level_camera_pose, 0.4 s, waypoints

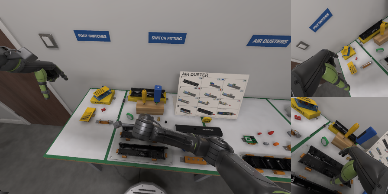R -17 540 304, -2 100 3, 11 -3 99, 88, tips 15 -5 124, 23 99 126, 6 98 125, -10 40 66, -21 39 60. L -360 281 346, 0 100 0, -7 0 -100, 71, tips 15 12 123, 15 -105 124, 6 -44 78, -10 -40 70, -21 -38 64. Base. Camera 636, 0 70 71, 100 0 0
R496635326498600503511497599088t500500500i500500500m500500500r500500500l500500500 L410570336500600500493500400071t500500500i500500500m500500500r500500500l500500500 B500500500

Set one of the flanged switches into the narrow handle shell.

R501634326 Li501499500m500500496r500500496l500499495
